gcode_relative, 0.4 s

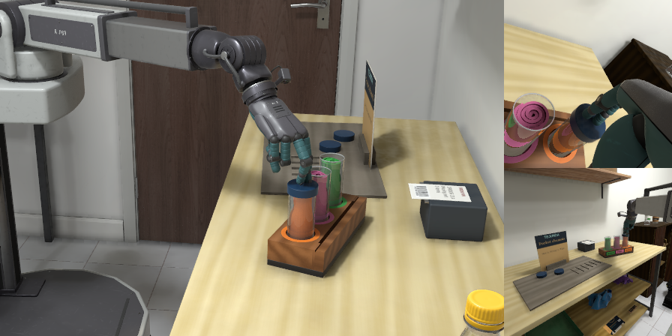R 668 -554 159, 6 -2 -100, 61 -79 5, 63, tips 15 9 122, 24 86 123, 6 87 121, -8 31 78, -18 32 70. Base. Camera 605 -1795 668, 0 93 -38, 100 1 2

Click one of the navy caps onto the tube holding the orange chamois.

G91 G1 X1.8 Y1.7 Z21.3 A0.0 B0.0 C0.0 S77.5
M100 (thumb) -0.1 -7.0 -0.1
M100 (index) 0.1 8.7 -2.0
M100 (middle) 0.2 10.6 1.8
